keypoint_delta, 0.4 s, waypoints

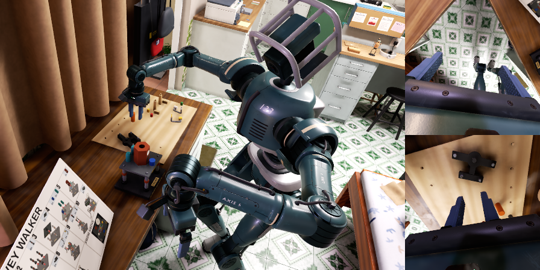R -188 790 1085, 0 100 0, -96 0 28, 32. L 25 639 414, 0 100 0, -37 0 93, 110. Base. Camera 930, 9 62 78, 99 -15 0

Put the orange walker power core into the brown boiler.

R465555631501501499501501499 L500500500 B500500500
